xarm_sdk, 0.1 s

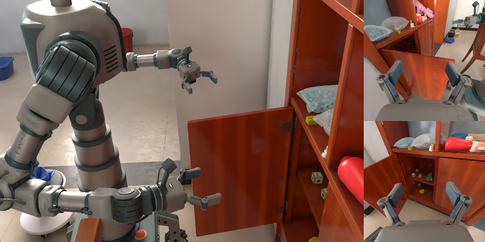R 338 -273 804, 93 34 -15, 34 -94 -2, 96. L 392 235 827, 37 -91 -18, -93 -36 -10, 96. Base. Camera 256 -963 1433, 3 85 -53, 99 -8 -8
right.set_servo_cartesian([337.5, -272.6, 804.1, -172.9, -81.3, 13.1])
right.set_gripper_position(850)
left.set_servo_cartesian([391.9, 234.8, 826.9, -150.8, -78.1, -97.4])
left.set_gripper_position(850)
base.move(0.0, 0.0, 0.0)

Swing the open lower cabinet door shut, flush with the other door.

right.set_servo_cartesian([334.9, -272.4, 805.2, -173.1, -81.5, 13.2])
left.set_servo_cartesian([389.3, 235.2, 828.1, -149.6, -78.1, -98.5])
base.move(3.8, 0.1, -0.1)
